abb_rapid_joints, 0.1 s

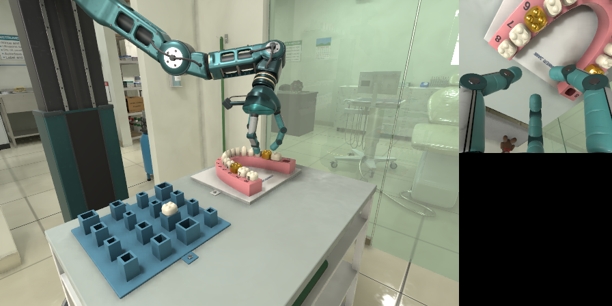R joints -30 47 51 -37 -111 -73, 553 203 123, 1 3 -100, -6 100 3, 43, tips 0 -30 152, 26 15 152, -26 15 153. Torso joints 778. Base. Camera 875 -359 321, -58 75 -32, 79 61 -2
MoveAbsJ [-29.7,46.5,50.6,-36.8,-110.9,-72.9], vmax, fine, tool0;
g_MoveTo 43.3;
Set_thumb [0.0,-29.7,152.4];
Set_index [26.0,15.0,152.2];
Set_middle [-26.2,15.1,152.8];
Set_torso [778.0];
Set_base [0.0,0.0,0.0];

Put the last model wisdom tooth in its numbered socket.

MoveAbsJ [-23.9,54.1,35.4,-28.2,-112.8,-50.9], vmax, fine, tool0;
g_MoveTo 42.8;
Set_thumb [0.0,-29.5,152.5];
Set_index [25.2,15.3,152.1];
Set_middle [-26.4,14.6,152.9];
